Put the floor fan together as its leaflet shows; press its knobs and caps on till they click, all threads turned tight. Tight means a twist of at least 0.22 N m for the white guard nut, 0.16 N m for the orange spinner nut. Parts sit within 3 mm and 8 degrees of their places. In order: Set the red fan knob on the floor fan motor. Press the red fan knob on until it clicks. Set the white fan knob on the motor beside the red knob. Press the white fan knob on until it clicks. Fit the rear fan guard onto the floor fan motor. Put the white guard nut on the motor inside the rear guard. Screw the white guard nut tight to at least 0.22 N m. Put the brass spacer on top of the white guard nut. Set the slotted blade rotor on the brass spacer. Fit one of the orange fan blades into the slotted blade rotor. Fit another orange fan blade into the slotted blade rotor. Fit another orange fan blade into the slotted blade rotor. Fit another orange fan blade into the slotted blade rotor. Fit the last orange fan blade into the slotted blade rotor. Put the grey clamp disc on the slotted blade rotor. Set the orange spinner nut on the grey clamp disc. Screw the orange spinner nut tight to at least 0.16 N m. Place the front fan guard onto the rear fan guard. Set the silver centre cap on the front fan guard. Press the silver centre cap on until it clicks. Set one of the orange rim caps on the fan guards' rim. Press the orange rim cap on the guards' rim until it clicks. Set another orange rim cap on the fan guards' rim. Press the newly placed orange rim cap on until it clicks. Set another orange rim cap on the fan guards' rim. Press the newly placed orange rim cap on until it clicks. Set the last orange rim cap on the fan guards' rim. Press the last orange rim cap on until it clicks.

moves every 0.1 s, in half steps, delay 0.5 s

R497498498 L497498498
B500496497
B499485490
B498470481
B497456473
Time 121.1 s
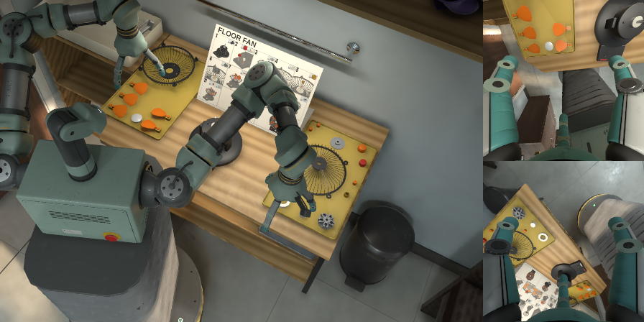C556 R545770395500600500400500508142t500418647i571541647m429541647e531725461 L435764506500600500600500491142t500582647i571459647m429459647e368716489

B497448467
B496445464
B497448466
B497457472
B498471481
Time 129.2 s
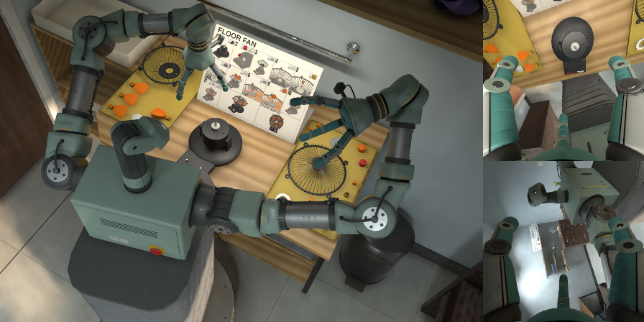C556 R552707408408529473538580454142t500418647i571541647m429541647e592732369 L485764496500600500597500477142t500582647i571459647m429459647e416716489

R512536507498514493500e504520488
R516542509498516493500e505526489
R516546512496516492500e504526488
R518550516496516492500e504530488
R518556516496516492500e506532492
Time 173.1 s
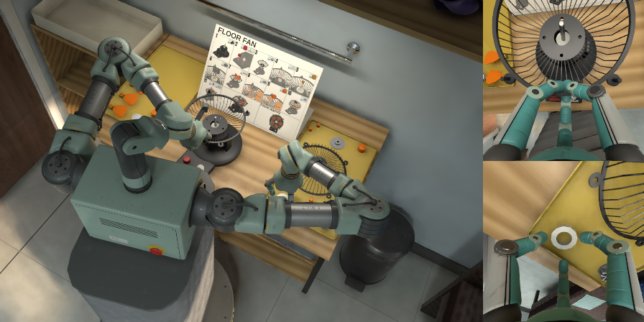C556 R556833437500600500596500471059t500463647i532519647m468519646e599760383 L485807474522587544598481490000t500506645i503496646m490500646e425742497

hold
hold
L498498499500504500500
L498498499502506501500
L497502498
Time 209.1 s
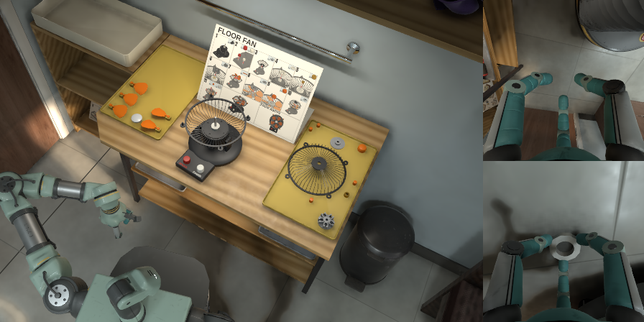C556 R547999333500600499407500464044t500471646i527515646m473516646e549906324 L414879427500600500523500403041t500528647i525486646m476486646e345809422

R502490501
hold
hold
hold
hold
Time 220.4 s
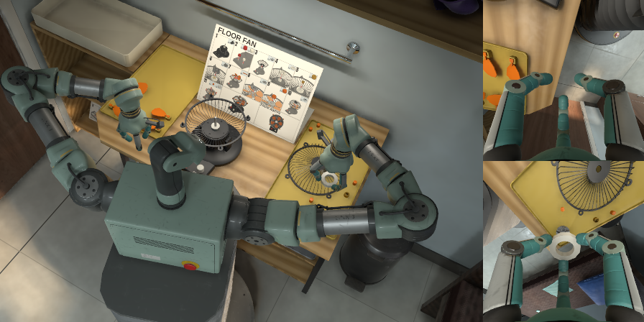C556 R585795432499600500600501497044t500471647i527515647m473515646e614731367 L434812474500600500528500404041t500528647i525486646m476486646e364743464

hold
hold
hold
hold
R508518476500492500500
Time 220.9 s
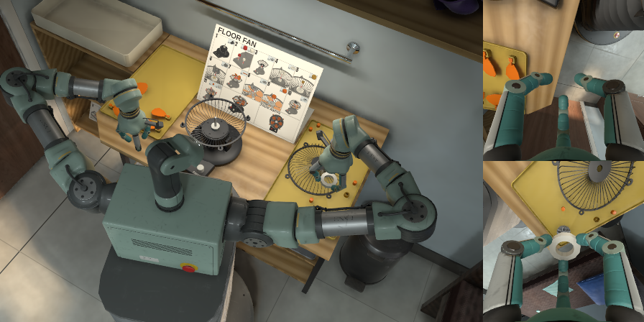C556 R585795432500600500600500497044t500471647i526515647m473515646e614730367 L434813474500600500529500404041t500528647i525486646m476486646e365743464

R515538456500482500500
R519558440500474500500t500509497i491494497m511495497e502534440
R520560435500472500500e485490439
R521560434500470497500
R517570436498464499500
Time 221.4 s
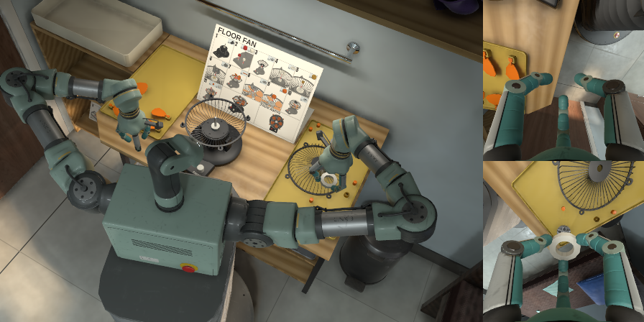C556 R585795431500600501600500497044t500471647i526515647m473515646e614731367 L433812473500600500528500404041t500528647i525486646m476486646e364743464

R510576445500456500500
R488562493500452500500
R465536544500452500500e541590562
R454514573498462499500e553642590
R458504571500472500500e544674586
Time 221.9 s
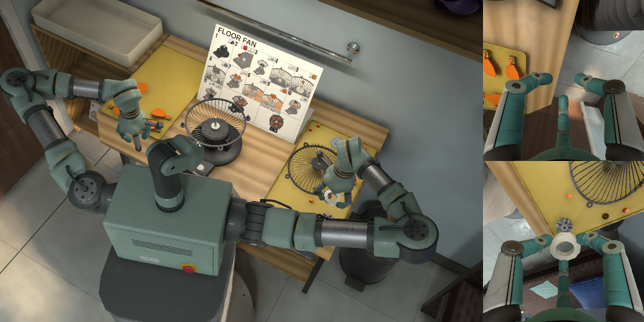C556 R589806420499600501599500514044t500471646i527515647m473516646e613733355 L434812473500600500528500404041t500528647i525486646m476486646e364743464

R465498559501480498500e524682579
R463496557503480500500e505678595
R456496564500478500500
R448496576500472500500
R438490586498468499500
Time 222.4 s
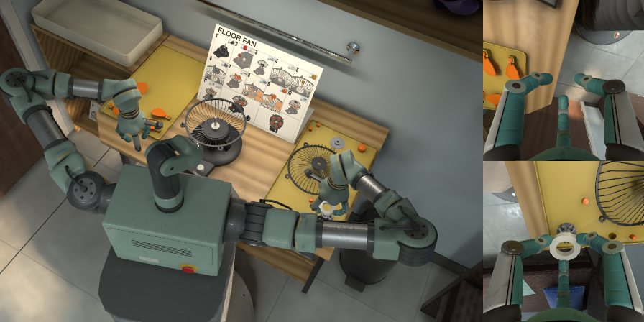C556 R586818422500600500588500547044t500471646i527515647m473516646e617743360 L433812473500600500529500404041t500528647i525486646m476486646e365743464

R429484587498464499500i489494496m510493496e475512643
R420472580498462499500e470484639
R414460571501462498500e471458628
R408450562503462500500e462446623
R406446555503464500500e457436617
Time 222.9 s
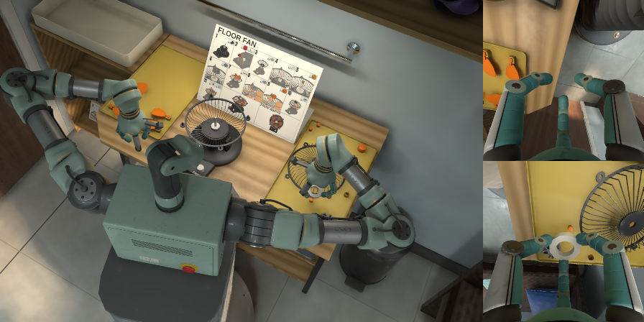C556 R578818436499600501579500561044t500471646i527515647m473516646e618778381 L434812473500600500528500404041t500528647i525486646m476486646e365743464

R404442551500464500500e452432611
R405442549500464500500e442440606
R405444549500462500500
R405446549502462501500e429448594 Le502502501
R404450554502462501500e424448588
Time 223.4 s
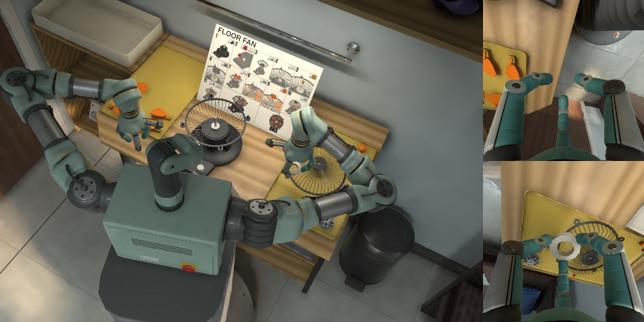C556 R560812454500600500559500581044t500471646i527515647m473515646e611775411 L433813473500600500528500404041t500528647i525486646m476486646e364743464

R403458558500464503500
R406470565499462502500
R407482571500462500500
R407492573500462500500
R408498576502464501500
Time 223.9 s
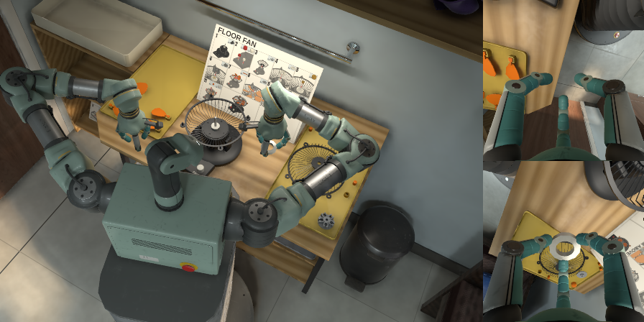C556 R539800465501600500533500594044t500471646i527515647m473515646e598761435 L433813473500600500528500404041t500528647i525486646m476486646e364743464

R409502575502464501500
R413502575502464501500
R429510560502468501500
R452518542502474501500
R475520521502482501500
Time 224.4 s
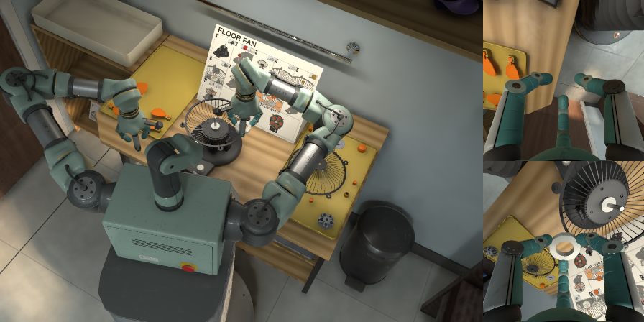C556 R518794480500600500505500600044t500471646i527515647m473515646e579752451 L433812473500600500528500404041t500528647i525486646m476486646e364743464

R489514509502488501500
R495506504
hold
hold
hold
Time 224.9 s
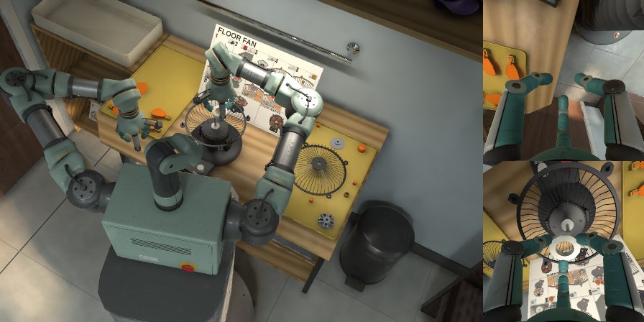C556 R500796495500600499480501598044t500471646i527515647m473515646e561749461 L433813473500600500528500404041t500528647i525486646m476486646e364743464

hold
hold
hold
R504498495
R505498496
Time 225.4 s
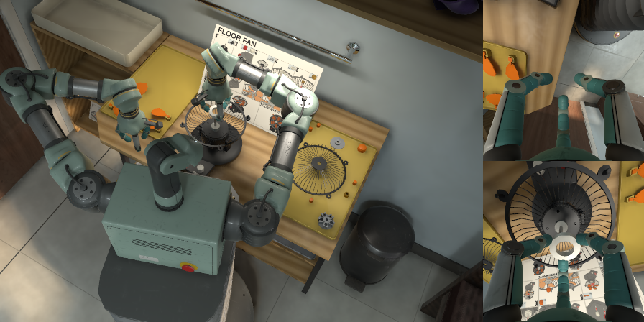C556 R498799497500600500475500597044t500471646i527515647m473515646e558750462 L433812473500600500528500404041t500528647i525486646m476486646e364743464

hold
hold
R502496497
hold
hold
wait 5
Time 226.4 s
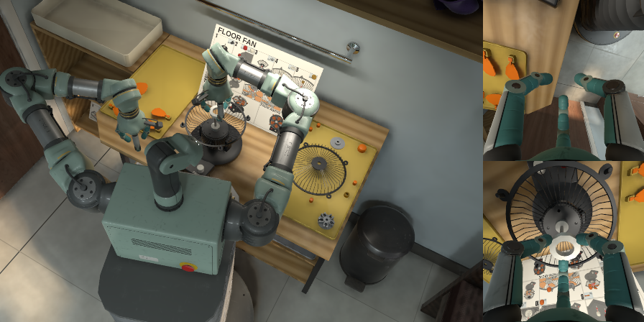C556 R499799497500600500475500597044t500471646i527515647m473515646e559750462 L433813473500600500528500404041t500528647i525486646m476486646e364743464

hold
R496506485501512498500
R492518474504524495500i490494496m511495496
R488534472507524490500
R491544481511512488500
R493550490512502487500
R498548493512500487500
R499538494e486504505
R501524496504500495500e490496503
R501512498
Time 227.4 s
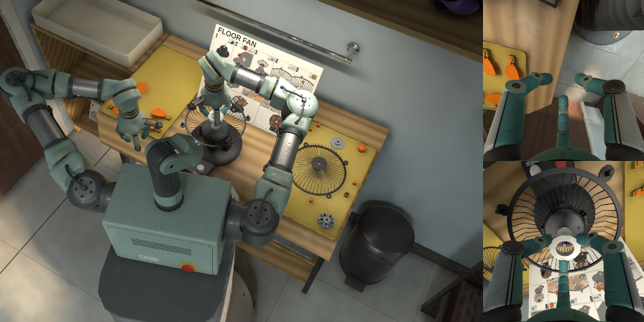C556 R498803494504600502486498599044t500471646i527515647m473516646e559752462 L433812473500600500528500404041t500528647i525486646m476486646e364743464

R502508497
R501504498
R502502497m510493497
R504500501
R506498502
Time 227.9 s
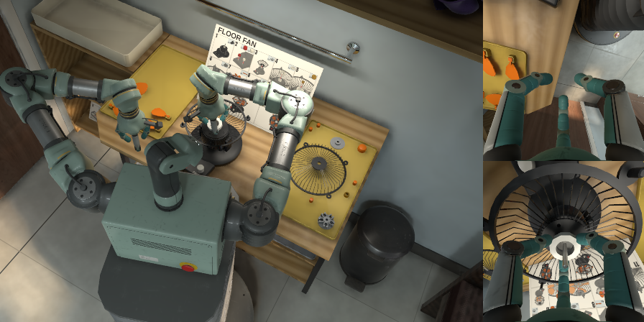C556 R497812493511599508486493599044t500471646i527515646m473516646e556754463 L433813473500600500528500404041t500528647i525486646m476486646e364743464

R508498503495500506500
R509498501491500513500
R509500501487500518500
R507500500488500516500
R503500500492500511500
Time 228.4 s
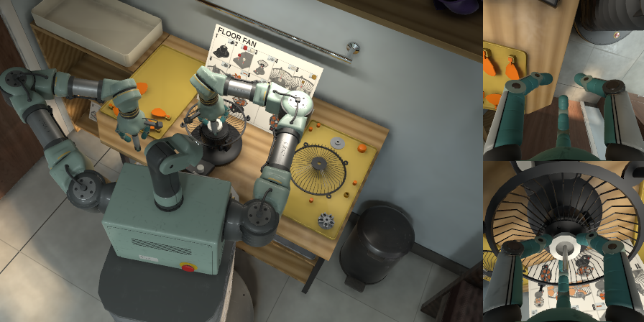C556 R497813493511599508486493599044t500471646i527515646m473516646e556755463 L433812473500600500528500404041t500528647i525486646m476486646e364743464

R501502498
hold
hold
Ri488495496m510494496
hold
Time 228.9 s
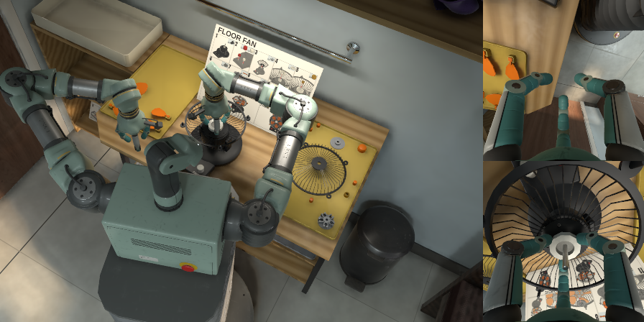C556 R498813494502600501486499599044t500471646i527515646m473515646e560758462 L433813473500600500529500404041t500528647i525486646m476486646e364743464

hold
R500500497500548500500t500513495i484492494m515491494
R500502497500596500500t500514494i482491493m516491493e493532502 Le503502502
R498502499500636500500m517490493
R498500499500642500500
R499500502500644500500e489542502
R499500502500642500500
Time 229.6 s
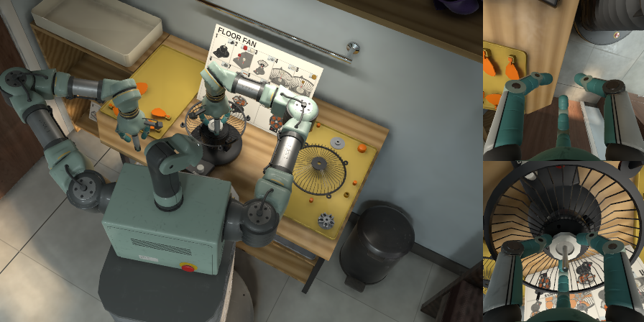C556 R498814494500600500486500599044t500471646i527515646m473515646e560759462 L433813473500600500528500404041t500528647i525486646m476486646e364743464

R500500503502642501500
R502500501500642500500e488544499
R503500502500640500500e491536499
R503500502500638500500e493520500
R504500501501636498500e497504500
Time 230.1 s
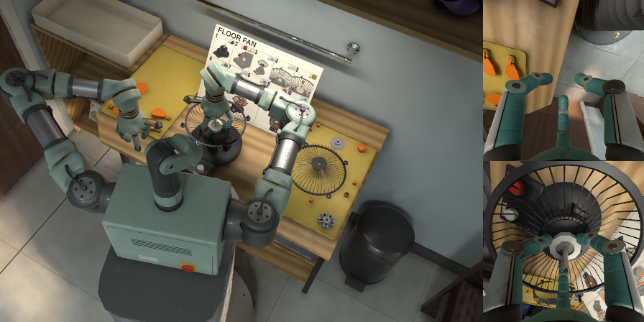C556 R497814494500600500567500574043t500472646i527514646m474515646e559765462 L433812473500600500528500404041t500528647i525486646m476486646e364743464

R504500501501636498500e497502500
R504500501500636500500e501506498
R506500499500636500500e500502500
R506500499500636500500e503498500
R507500498500636500500
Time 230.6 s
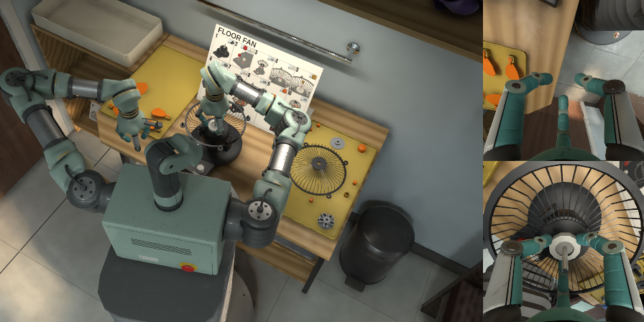C556 R497814495500600500597500476043t500472646i527514646m473515646e557773462 L433813473500600500528500404041t500528647i525486646m476486646e364743464

R507500498500636500500e501508498
R505500496500636500500e501506498
R505500496500636500500e503496500
R505500494501636498500
R505500494500634500500e500504500
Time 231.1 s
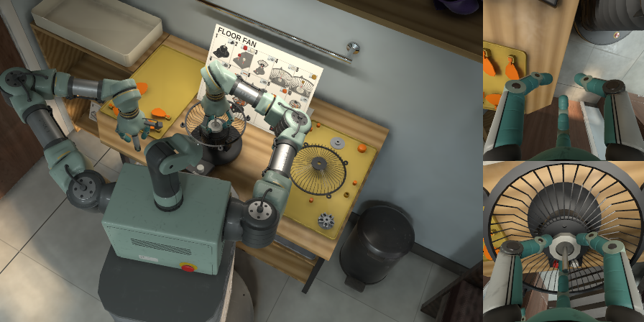C556 R497814495500600500530500404043t500472646i527515646m473515646e557773462 L433813473500600500528500404041t500528647i525486646m476486646e364743464

R505500494500634500500e497506500
R502500494500636500500e500500500
R502500494500636500500e500502500
R502500494500636500500e500500500
R502500494500638500500
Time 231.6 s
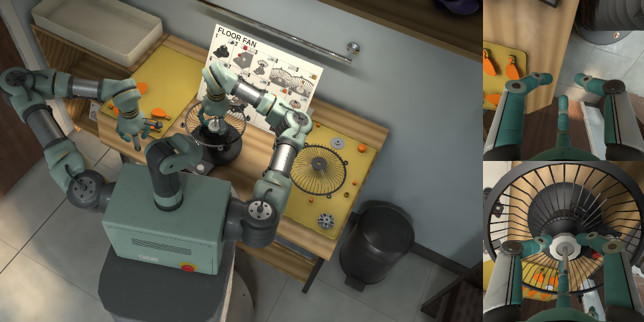C556 R498814495500600500433500426043t500472646i526515646m473515646e558774462 L433812473500600500528500404041t500528647i525486646m476486646e364743464

R499500494500626500500
R501500496500586500500
hold
hold
Ri482492493
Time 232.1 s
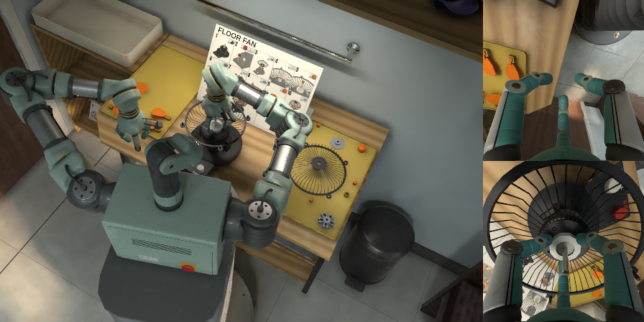C556 R498815494500600500402500519043t500472646i527515646m473515646e558774461 L433813473500600500528500404041t500528647i525486646m476486646e364743464

hold
R501500498t500509497i488495496m511493496
R500500500t500502499i497499499m503498499
R498500503500482500500t500499500i501500500m499500500e500484503
R498500503500442500500t500498500i502501500m498501500e506458505
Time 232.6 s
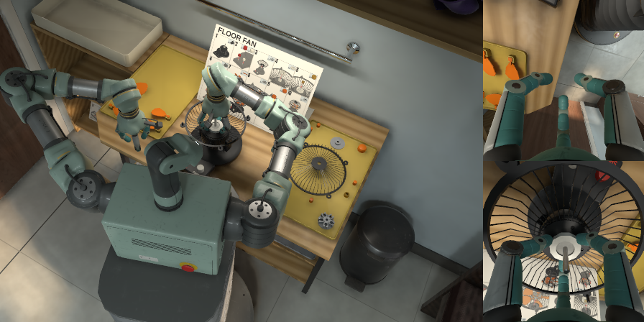C556 R498815494500600500429500570043t500472646i527515646m474516646e557777461 L433813473500600500529500404041t500528647i525486646m476486646e364743464

R499498502500398500500t500497500i503502500m497502500
R501496498500372500500t500496500i504502500m496503500
R501496496500364500500t500495500i503502500
R501496496500362500500
R500496497500360500500
R501496498500360500500
R501498498500362500500
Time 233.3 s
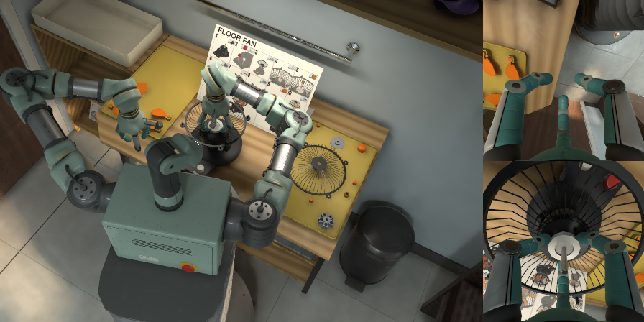C556 R498815495500600500412500548049t500469646i529516646m471516646e558772462 L433813473500600500528500404041t500528647i525486646m476486646e364743464

R502496497500362500500
R502496497500362500500e504474498
R502496497500362500500
R501498498499362502500
R502500497500362500500
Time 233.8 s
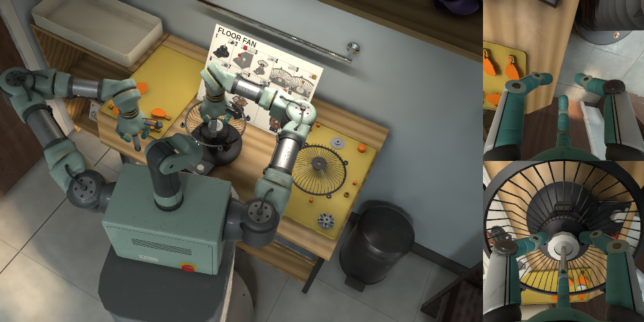C556 R498815494500600500415500448057t500464646i532518646m468518646e560762462 L433812473500600500528500404041t500528647i525486646m476486646e364743464

R501498498500360500500
R502496497500360500500
R501496498500360500500
R502496497500362500500e497482498
R501496498502362501500
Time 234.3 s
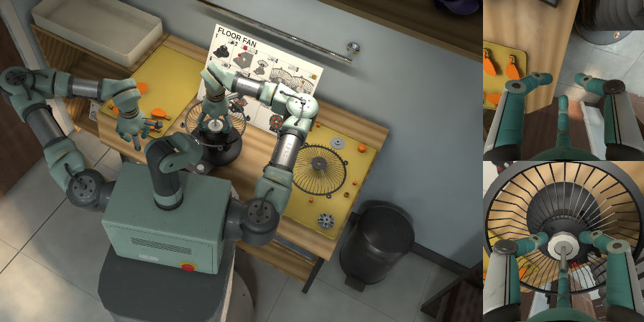C556 R498815494500600500503500400057t500464646i532518646m468518646e560755462 L433812473500600500529500404041t500528647i525486646m476486646e364742465

R502498497499362502500
R501496498499362502500
R501498498500360500500
R500498497502360501500
R501498496500360500500
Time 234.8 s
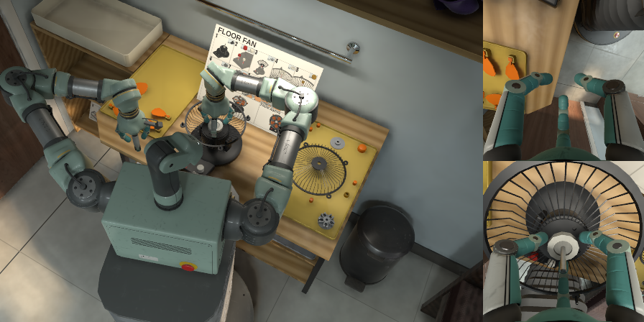C556 R498815494501600500588500453057t500464646i532518646m468518646e559748461 L433812473500600500528500404041t500528647i525486646m476486646e364742465

R502496497500362500500t500504500i496498500m504498500
R501496498500362500500
R502498497500376500500i496498500
R501498498500416500500t500503500i496498500m504498500
R502498497500476500500t500504500i496498500m504498500
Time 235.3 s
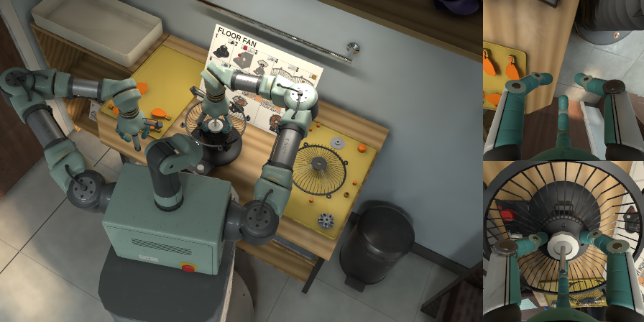C556 R498815494500600500584500554057t500464646i532518646m468518646e559744461 L433812473500600500528500404041t500528647i525486646m476486646e364743464

R501498498500550500500t500499500i496498500
R503498500500606500500t500501500i498499500m502499500
R503498500500638500500t500507498i491496497m508494497e508526503
R502498497500646500500t500513496i484492493m515491493
R502498497502646501500t500514495i481491492m517490492
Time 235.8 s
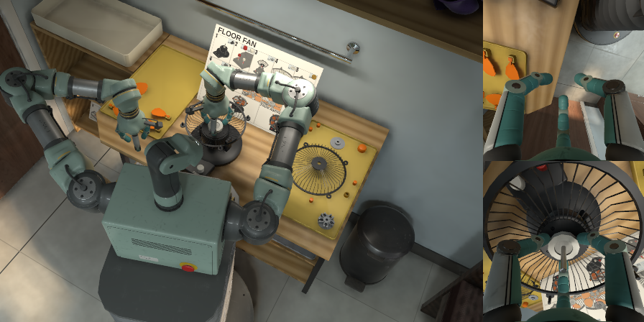C556 R498815494500600500504500600049t500468646i528516646m472516646e557740460 L433813473500600500528500404041t500528647i525486646m476486646e364743464

R502498497500648500500m516490493
R502496497500648500500
R502496497500648500500
R502496497501646498500
R502496497501646498500e502532504
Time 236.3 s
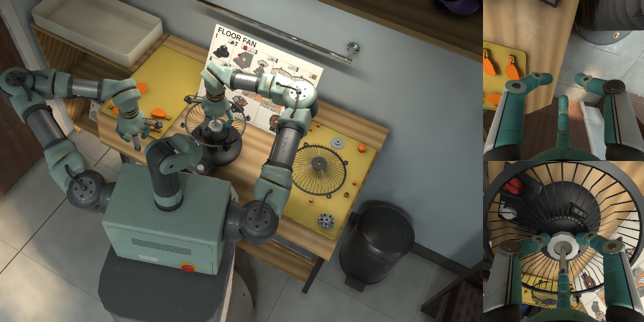C556 R498815495500600500567500575044t500469646i527514646m475515646e558743461 L433812473500600500529500404041t500528647i525486646m476486646e364743464

R501498496500648500500
R501498498500648500500
R501498498500648500500
R501496498500648500500
R501496498500648500500
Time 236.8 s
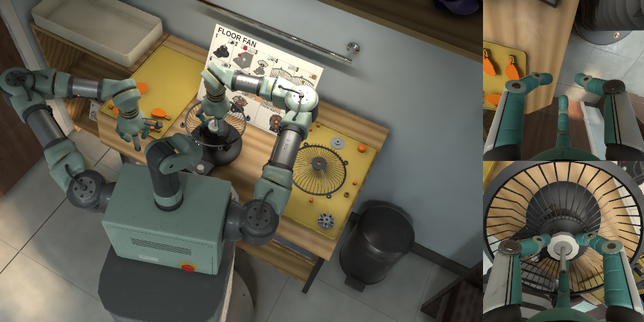C556 R498815494500600500596500473044t500469646i526513646m475515646e559747461 L433813473500600500528500404041t500528647i525486646m476486646e364743464

R501498498500648500500
R501498498500646500500
R501496498501646498500e495540504 Le503502502
R501496498501646498500
R501498498500648500500
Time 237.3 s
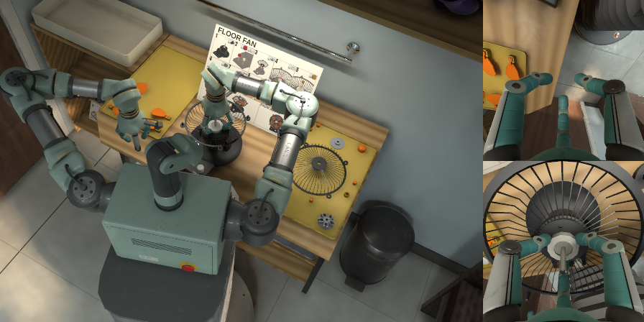C556 R498815494500600500518500402043t500470646i526513646m475516646e560754462 L433812473500600500528500404041t500528647i525486646m476486646e364743464

R501496498500648500500
R501496498500648500500
R501496498500646500500i482493493m516489493
R501498498500646500500
R503498500500646500500
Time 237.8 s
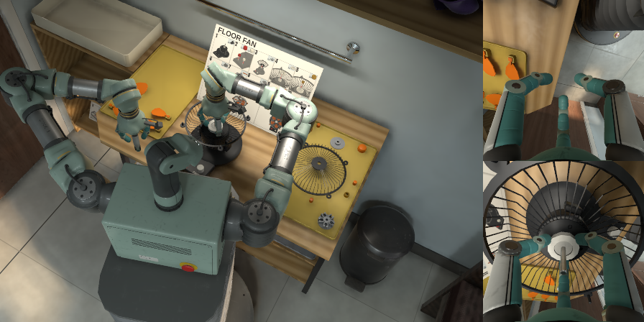C556 R498815494500600500420500440043t500470646i526514646m475516646e560762462 L433813473500600500528500404041t500528647i525486646m476486646e364743464

R503498500500634500500
R504496498500588500500
R504496498500542500500
hold
hold
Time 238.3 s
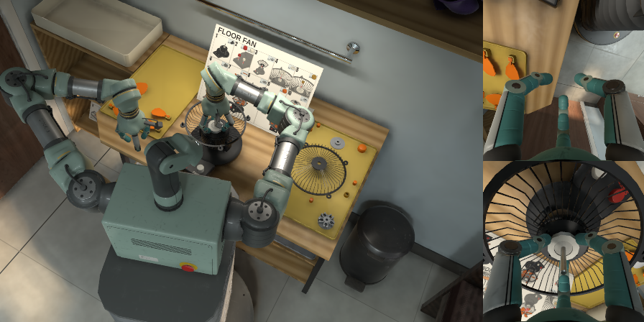C556 R498815494500600500411500546044t500470646i526514646m475516646e558770462 L433813473500600500529500404041t500528647i525486646m476486646e364743464

R502498497500500500500
hold
hold
hold
hold
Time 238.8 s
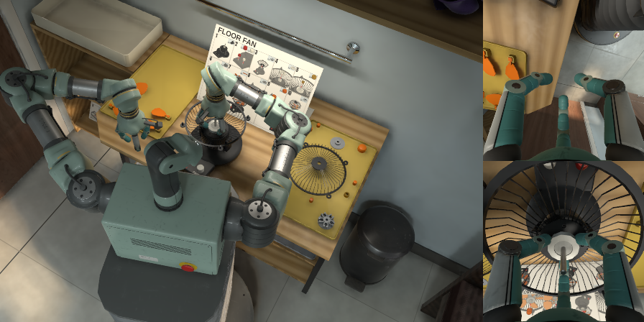C556 R498815494500600500454500589044t500470646i526514646m475516646e557775462 L433813473500600500528500404041t500528647i525486646m476486646e364743464

R502496497500496500500t500506498i490497497m508494497
R504496498500488500500t500501500i499500500m501500500
R504496498500450500500t500499500i501501500m499501500
R504496498500408500500t500497500i502501500m498501500
R501496498500376500500t500496500i503501500m497502500
R501496498500364500500
R500496497500362500500t500499500m498501500
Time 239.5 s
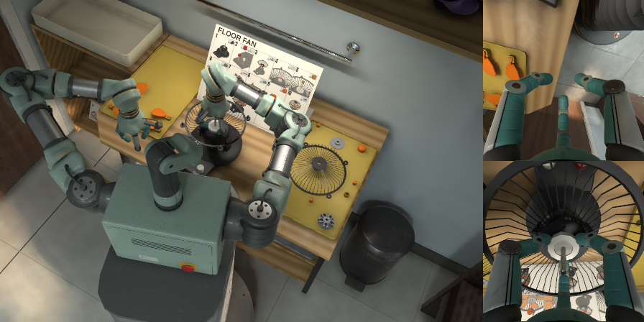C556 R498815494500600500454500589044t500469646i526514646m475516646e557775462 L433813473500600500528500404041t500528647i525486646m476486646e364743464

R502498497502362501500i502501500m498501500
R501498496502362501500
R502498497500362500500t500499500i501502500m498500500
R501496498500362500500e500470500
R501496498500362500500t500498501
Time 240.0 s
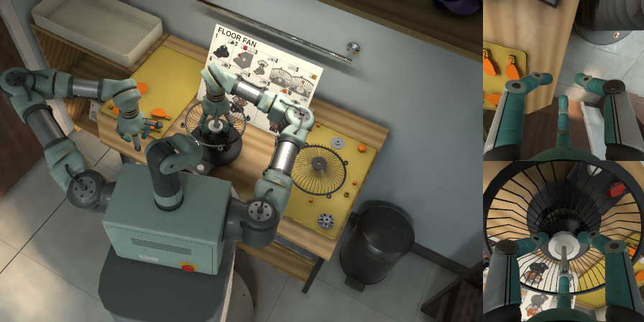C556 R498815494500600500406500534053t500465646i530516647m471518646e559769462 L433813473500600500528500404041t500528647i525486646m476486646e364743464

R501496498500362500500
R502496497500362500500m499500500
R502496497500362500500
R501498496500362500500
R502498497500362500500
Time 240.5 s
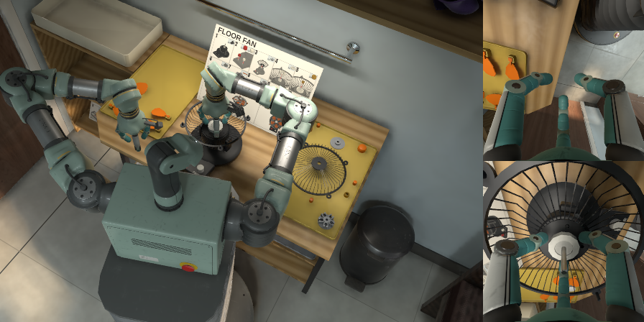C556 R498815494500600500424500435056t500464646i532518647m469519646e560760462 L433813473500600500528500404041t500528647i525486646m476486646e364743464

R501496498500362500500
R501496498500362500500
R501496498500362500500e496482499
R501498496499364502500
R502498497499362502500
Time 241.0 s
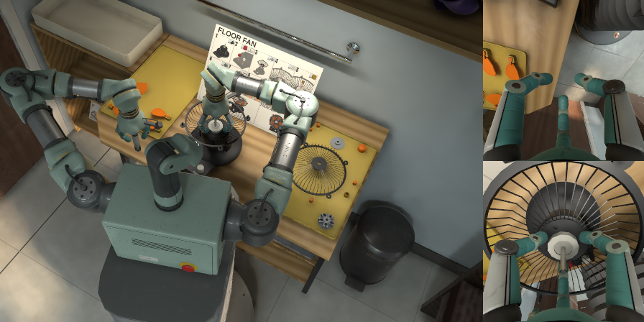C556 R498815494501600500518500402058t500463647i532518647m468519646e560753461 L433812473500600500528500404041t500528647i525486646m476486646e364743464

R502498497500362500500
R501498498500362500500
R500496497500362500500
R500498497500362500500
R502496497500362500500
